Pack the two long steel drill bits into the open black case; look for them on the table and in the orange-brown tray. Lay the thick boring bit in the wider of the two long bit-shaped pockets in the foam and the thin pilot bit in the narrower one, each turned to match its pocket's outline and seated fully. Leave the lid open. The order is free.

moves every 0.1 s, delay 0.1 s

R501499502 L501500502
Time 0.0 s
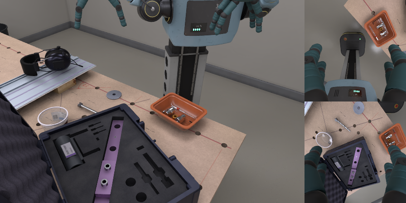C537 R463567431500600500598500518112t519434631i519566631m481566631r481434631e451531504 L562570431500600500402500482112t519566631i519434631m481434631r481566631e620530480

Le501504495
Le504511490
Le506517484
L500500501e506520482
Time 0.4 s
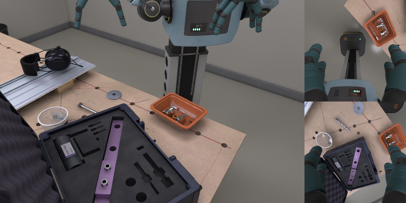C537 R463567431501600501598499518112t519434631i519566631m481566631r481434631e451531504 L562570431500600500402500482112t519566631i519434631m481434631r481566631e621532477

L494505504500501501500e502516485
L485513509500503501500
L475522515500506501500
L467529519500509501500
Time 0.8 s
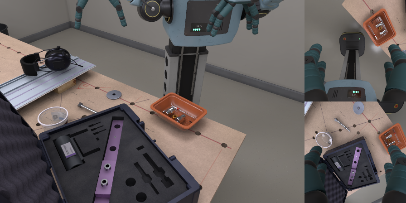C537 R463567431500600501598499518112t519434631i519566631m481566631r481434631e451530504 L560572432499600500401500484112t519566631i519434631m481434631r481566631e622536474

L461535522500513502500
L457539524500516503500
L456542524500518504500
L457543524500520504500
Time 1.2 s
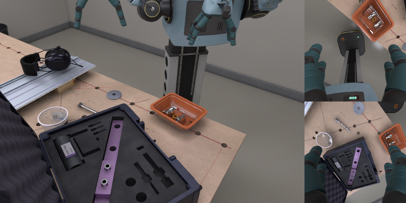C537 R463567431500600501598499518112t519434631i519566631m481566631r481434631e451530504 L544586440497600500400497501112t519566631i519434631m481434631r481566631e615540470

L459543524500522505500
L461542523499523505500
L464541522499523505500
L467540520499523505500
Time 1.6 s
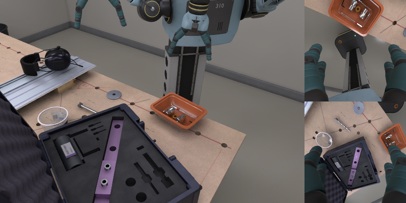C537 R463567431500600501598499518112t519434631i519566631m481566631r481434631e451530504 L532599446494600501403494524112t519566631i519434631m481434631r481566631e610545468

L469541519499523505500
L471541518498523506500
L472543518498523506500
L474544518497523505500
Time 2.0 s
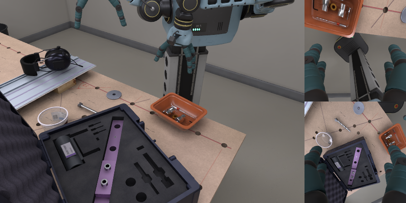C537 R463567431500600501598499518112t519434631i519566631m481566631r481434631e451530504 L521612453489599502413489549112t519566631i519434631m481434631r481566631e603552465

L476545518498520504500
L479544516498516504500
L484539513499510503500
L489532510499505502500
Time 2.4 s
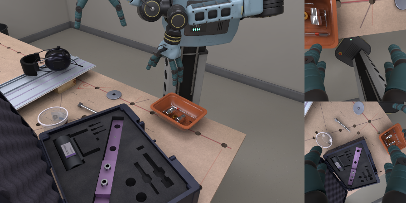C537 R463567431500600501598499518112t519434631i519566631m481566631r481434631e451530504 L512629459485599504428486568112t519566631i519434631m481434631r481566631e596562463

L494520507
hold
L500502502
L501500501
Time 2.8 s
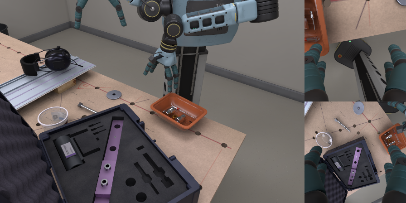C537 R463567431500600501598499518112t519434631i519566631m481566631r481434631e451530504 L510634460484599504429486569112t519566631i519434631m481434631r481566631e594564463

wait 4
L502499502
hold
hold
hold
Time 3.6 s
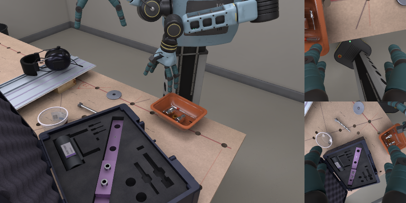C537 R463567431501600501598499518112t519434631i519566631m481566631r481434631e451530504 L510634460484599503429486569112t519566631i519434631m481434631r481566631e594564463

hold
Lt500504498i500496498m500496498r500504498
Lt500513493i500487493m500487493r500513493
Lt500522487i500478487m500478487r500522487
Lt500523484i500476484m500476484r500524484
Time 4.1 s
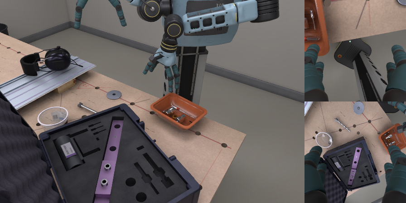C537 R463567431501600501598499518112t519434631i519566631m481566631r481434631e451530504 L510634460484599503429486569112t519578625i519423626m481423626r481577626e594564463

Lt500516488i500482487m500482487r500518487
hold
hold
hold
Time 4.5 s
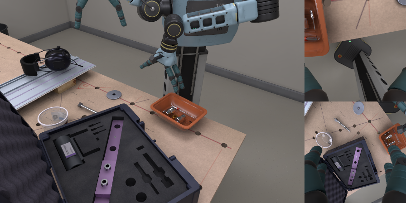C537 R463567431500600501598499518112t519434631i519566631m481566631r481434631e451530504 L510634460484599503429486569112t519593614i519406614m481406614r481594613e594564463

L501503501t500495504i500505503m500505503r500495503
L500507500t500494504i500512508m500512508r500488508
L500512500t500494504i500511507
L500515500t500495503i500506503m500506503r500494503e498513498
L500518500t500498501i500501500m500501500r500499500e498519497
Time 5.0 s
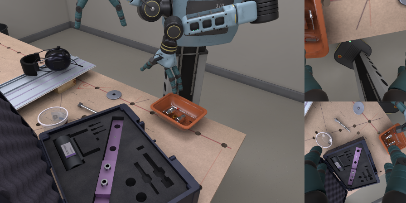C537 R463567431500600501598499518112t519434631i519566631m481566631r481434631e451530504 L510636460484599503429486569112t519587618i519415619m481415619r481585619e594565463

L500519500t500493504i500509505m500509505r500491505e499520497
L500518500t500497502i500501501m500501501r500499501e498518498
L501517501t500494503i500509505m500509505r500491505e497514499
L500514501t500501499i500497498m500497498r500503498e499514499
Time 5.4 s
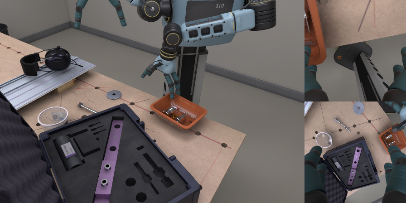C537 R463567431500600501598499518112t519434631i519566631m481566631r481434631e451531504 L510643460484599504429486569112t519582621i519420623m481420622r481580622e593572462

L501511501t500501499i500497498r500503498e499512499
L501506501e500509499
hold
Lm500498499
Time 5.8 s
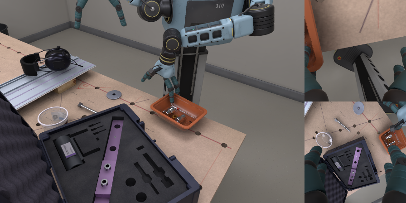C537 R463567431500600501598499518112t519434631i519566631m481566631r481434631e451530504 L510647460484599504429486569112t519582621i519419621m481419621r481581621e593575462

Lm500499500
hold
Lm500501500
L500500501
L500502501
L500504502e498508500
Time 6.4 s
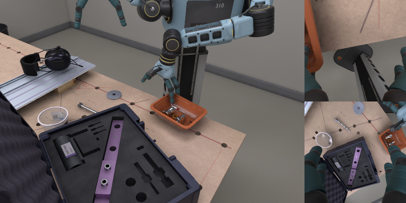C537 R463567431501600501598499518112t519434631i519566631m481566631r481434631e451530504 L510647460484599503429486569112t519582621i519418621m481418621r481582621e593575462

L500505502m500499500
L501504501
L501503501
L501502501
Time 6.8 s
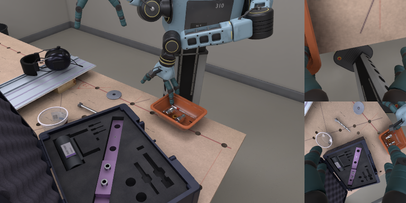C537 R463567431501600501598499518112t519434631i519566631m481566631r481434631e451530504 L510649460484599503429486569112t519582621i519418621m481418621r481582621e593577462

L501502501
hold
L501501501
L501501501
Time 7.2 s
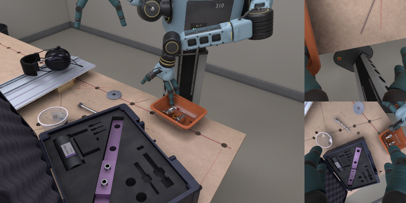C537 R463567431500600501598499518112t519434631i519566631m481566631r481434631e451530504 L510650460484599503429486569112t519582621i519418621m481417621r481582621e593578462

L501502501e499505500
Le499505500
hold
L501499501
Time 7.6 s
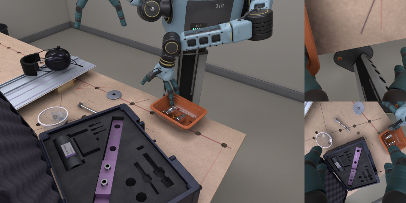C537 R463567431501600501598499518112t519434631i519566631m481566631r481434631e451530504 L510650460484599503429487569112t519582621i519418621m481417621r481582621e593578462

hold
hold
L501500501
hold
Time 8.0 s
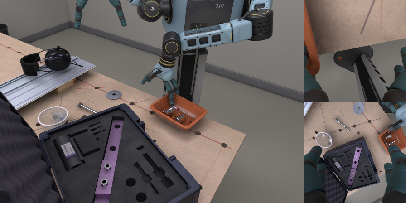C537 R463567431500600501598499518112t519434631i519566631m481566631r481434631e451530504 L510650460484599503429486569112t519582621i519418621m481417621r481582621e593578462

hold
hold
hold
hold
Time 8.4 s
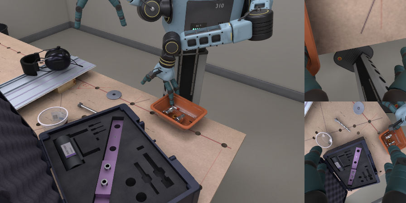C537 R463567431500600501598499518112t519434631i519566631m481566631r481434631e451530504 L510650460484599503429486569112t519582621i519418621m481417621r481582621e593578462

Li500500501
L501500500
L501500499500499501500
L502501497
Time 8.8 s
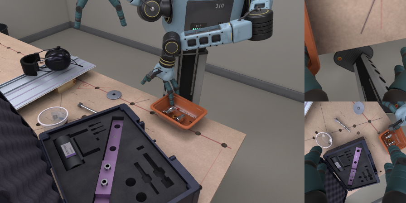C537 R463567431501600501598499518112t519434631i519566631m481566631r481434631e451530504 L510650460484599503429487569112t519582621i519418621m481417621r481582621e593578462

L504501496
L506501496
L506501496i500501500
L506500497
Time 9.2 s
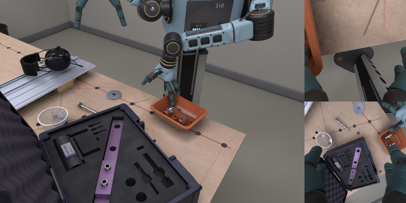C537 R463567431500600501598499518112t519434631i519566631m481566631r481434631e451530504 L511650458484599502428487568112t519582621i519417621m481418621r481582621e594578461

hold
L502500500
L499499503
L497499505i500500499
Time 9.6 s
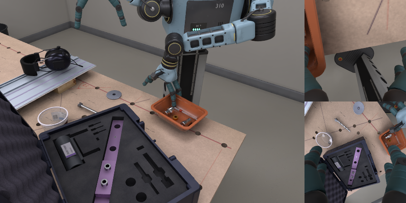C537 R463567431501600501598499518112t519434631i519566631m481566631r481434631e451530504 L512650457484599503428486568112t519582621i519418621m481418621r481582621e595578461

L496499506
L496501505
L498503504i500499500
L499504502
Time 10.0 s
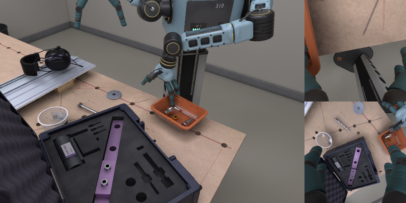C537 R463567431500600501598499518112t519434631i519566631m481566631r481434631e451530504 L510650459484599503428486568112t519582621i519419621m481418621r481582621e594579461

L501503502
L502502501
L503500500
L504500499
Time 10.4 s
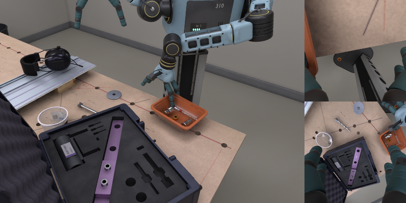C537 R463567431500600501598499518112t519434631i519566631m481566631r481434631e451530504 L510651459484599503428486568112t519582621i519417620m481418621r481582621e594579461

L505500498
L505500498
L505500497
L505500497
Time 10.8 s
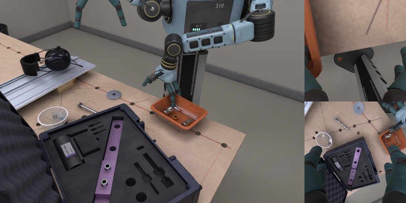C537 R463567431501600501598499518112t519434631i519566631m481566631r481434631e451530504 L511651458484599503428486568112t519582621i519418621m481418621r481582621e595579461

L505500497
L505500498
L505500498
L504500498
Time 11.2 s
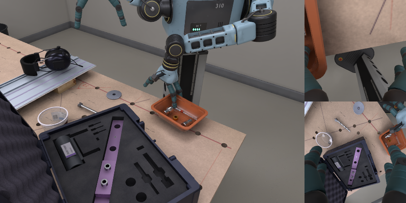C537 R463567431501600501598499518112t519434631i519566631m481566631r481434631e451530504 L513651457484599503428486569112t519582621i519418621m481418621r481582621e596579461

L503500498
Li500499499
hold
L501500501
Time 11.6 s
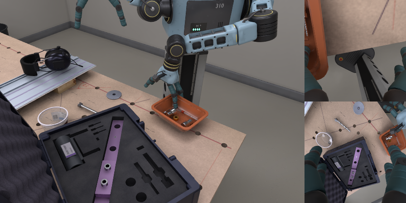C537 R463567431500600501598499518112t519434631i519566631m481566631r481434631e451530504 L513651456484599503428486568112t519582621i519419621m481418621r481582621e597579460

hold
hold
hold
hold
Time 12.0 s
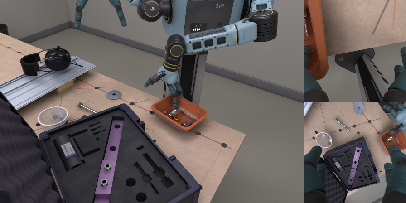C537 R463567431501600501598499518112t519434631i519566631m481566631r481434631e451530504 L513651456484599503428486568112t519582621i519418621m481418621r481582621e597579460

hold
L502499500
L503499499
L504498498
L505499498i500499499
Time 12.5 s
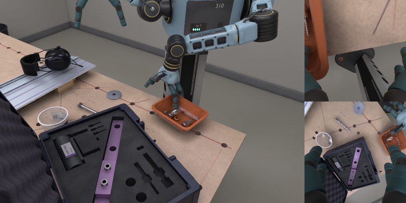C537 R463567431501600501598499518112t519434631i519566631m481566631r481434631e451530504 L514651456484599503428486568112t519582621i519418621m481418621r481582621e597579460

L505499498
L505500498
L504499498i500498499
L504499498
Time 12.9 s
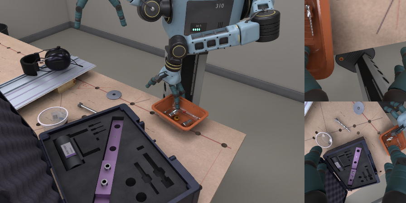C537 R463567431500600501598499518112t519434631i519566631m481566631r481434631e451530504 L515651455483599503428486568112t519582621i519419621m481418621r481582621e599579460

hold
Li500499500
Li500500501
hold
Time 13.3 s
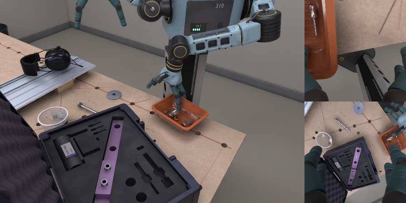C537 R463567431500600501598499518112t519434631i519566631m481566631r481434631e451530504 L516651454483599503428486568112t519582621i519417620m481418621r481582621e599579460

Li500501500
hold
L502500500
L505500498
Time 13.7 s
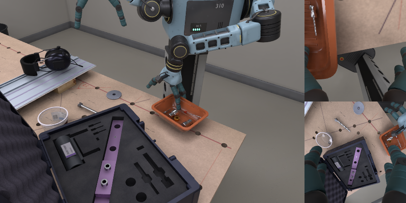C537 R463567431501600501598499518112t519434631i519566631m481566631r481434631e451530504 L516651454483599503428486568112t519582621i519418621m481418621r481582621e599579460

L508500495
L510500493
L511499491
L512499491
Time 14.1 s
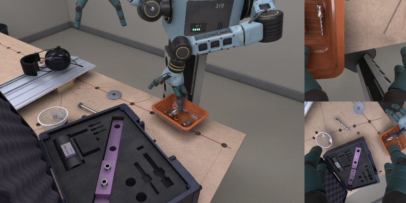C537 R463567431501600501598499518112t519434631i519566631m481566631r481434631e451530504 L518651452483599503428486568112t519582621i519418621m481418621r481582621e601579459

L512499491i500499500
L512500490
L512500490
L512500491
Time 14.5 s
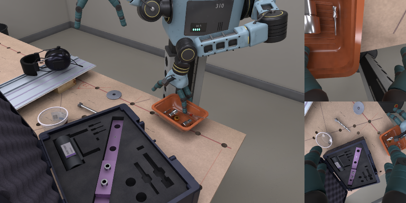C537 R463567431501600501598499518112t519434631i519566631m481566631r481434631e451530504 L522651448483599503429486568112t519582621i519418621m481418621r481582621e604579459

L511500492
L510500493
L507500495
hold
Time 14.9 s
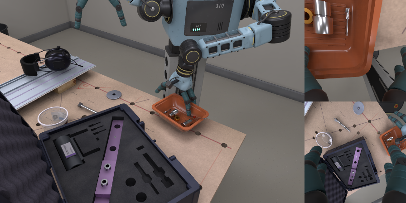C537 R463567431501600501598499518112t519434631i519566631m481566631r481434631e451530504 L525651445483599503429486569112t519582621i519418621m481418621r481582621e607579458

Li500499499
hold
hold
hold
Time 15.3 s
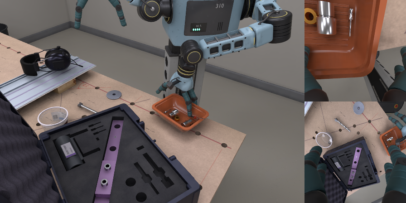C537 R463567431501600501598499518112t519434631i519566631m481566631r481434631e451530504 L525651445484599503428486568112t519582621i519418621m481418621r481582621e608579458

hold
hold
R495509503500497500500t500502500i500498500m500498500r500502500
R488520505499493500500t500512500i500488500m500488500r500512500
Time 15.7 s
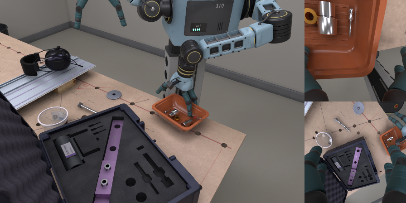C537 R463567431500600501598499518112t519434631i519566631m481566631r481434631e451530504 L525651445483599503428486568112t519582621i519418621m481418621r481582621e608579458

R481533506499488500500 L501499501
R478541507498484500500t500511500i500489500m500489500r500511500
R479544505498480500500t500511499i500490499m500490499r500510499
R482542503498477500500t500511500i500489500m500489500r500511500
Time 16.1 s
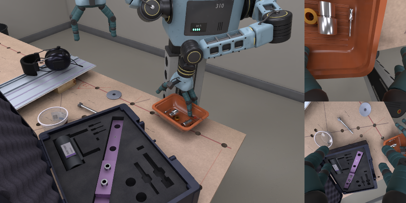C537 R455580432501600499594499535087t519449631i519552631m481552631r481448631e444539508 L525651445483599503428486568112t519582621i519418621m481418621r481582621e608579458

R487538501498476501500t500511500i500489500m500489500r500511500
R490533499498476501500t500512500i500488500m500488500r500512500
R494529498498476501500t500512500i500489500m500489500r500511500
R496525497497476501500t500512500i500489500m500489500r500511500
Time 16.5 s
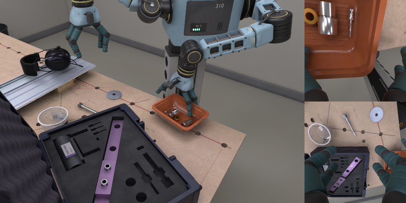C537 R451591432502600497582500557062t519462631i519540631m481540631r481460631e440545509 L525651445483599503428486568112t519582621i519418621m481418621r481582621e608579458

R499522496497476501500t500512500i500488500m500488500r500512500
R501520495497476501500t500512500i500488500m500488500r500512500
R504518494498476501500t500511500i500488500m500488500r500512500
R505516493497476501500t500506500i500489500m500489500r500511500
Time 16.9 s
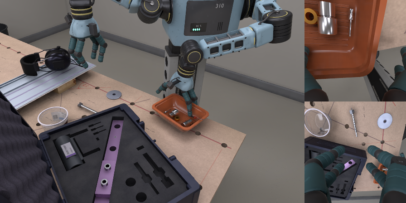C537 R451600430502600495560503580031t519478631i519526632m481526632r481474632e437551508 L525651445483599503428486568112t519582621i519418621m481418621r481582621e608579458

R507514493497476501500t500504500i500494500m500494500r500506500 Li500501500
R508512492497476501500t500503499i500496499m500496499r500504499
R511511492497476502500t500501500
R512510491497477502500i500498500m500498500r500502500 Li500499500
